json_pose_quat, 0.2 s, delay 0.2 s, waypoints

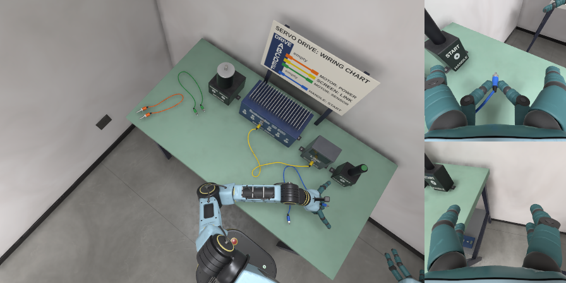R 480 -358 144, 83 19 -53, 22 -98 0, 112, tips 19 -66 131, 19 66 131, -19 66 131, -19 -66 131. L 480 -14 120, 42 -71 -57, -86 -50 0, 112, tips 19 86 120, 19 -86 120, -19 -12 133, -19 12 133. Base. Camera 132 296 1187, 24 20 -95, 62 -78 0
{"right": {"position": [0.480, -0.358, 0.144], "rotation": [0.054, -0.869, -0.097, -0.482], "gripper": 0.112, "thumb": [0.019, -0.066, 0.131], "index": [0.019, 0.066, 0.131], "middle": [-0.019, 0.066, 0.131], "ring": [-0.019, -0.066, 0.131]}, "left": {"position": [0.480, -0.014, 0.120], "rotation": [0.233, 0.768, -0.440, 0.404], "gripper": 0.112, "thumb": [0.019, 0.086, 0.120], "index": [0.019, -0.086, 0.120], "middle": [-0.019, -0.012, 0.133], "ring": [-0.019, 0.012, 0.133]}, "base": [0.000, 0.000, 0.000]}

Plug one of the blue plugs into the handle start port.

{"right": {"position": [0.480, -0.359, 0.144]}, "left": {"position": [0.500, -0.021, 0.119], "rotation": [0.177, 0.814, -0.336, 0.439], "thumb": [0.019, 0.085, 0.120], "middle": [-0.019, 0.004, 0.127], "ring": [-0.019, -0.004, 0.127]}}
